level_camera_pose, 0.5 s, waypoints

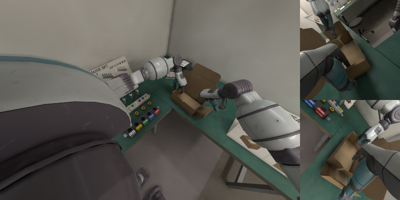R 399 578 408, 34 94 3, -59 19 78, 85, tips 21 -13 152, 22 130 153, 9 54 93. L 248 654 608, -1 100 3, -63 -3 78, 29, tips 21 -24 153, 22 -92 155, 9 -53 92. Base. Camera 1514, 0 80 61, 100 0 0
R600645352534594503441519578085t500500500i500500500m500500500 L562664402499600503437497578029t500500500i500500500m500500500 B500500500

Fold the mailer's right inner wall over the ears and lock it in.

R607637341518596523440492580074t500508502i500490503m500500499 L561667402497600502437496578029m499498507
